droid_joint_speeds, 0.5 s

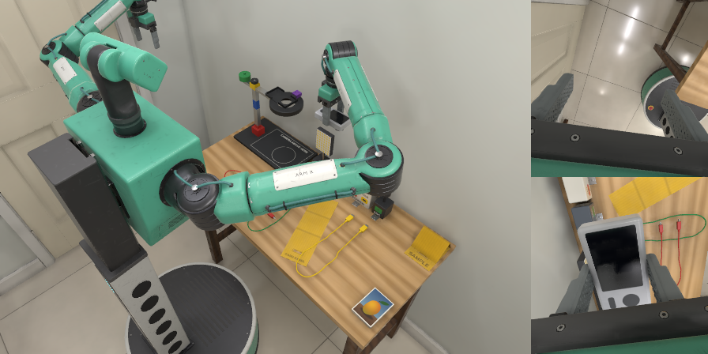R joints 106 44 -89 98 -77 100 -34, 588 -227 402, 0 1 -100, -100 2 0, 57. L joints 99 85 -77 90 90 -112 12, 472 640 401, 0 2 -100, 12 -99 -2, 100. Torso joints 660. Base. Camera -213 -778 1158, 46 51 -73, 71 -71 -4

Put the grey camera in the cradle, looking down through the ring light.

[-0.04, -0.61, -0.01, -0.40, -0.01, -0.08, 0.25, 0.57, 0.00, 0.00, 0.00, 0.00, 0.00, 0.00, 0.00, 0.09, 0.001, 0.000, 0.000, 0.000]
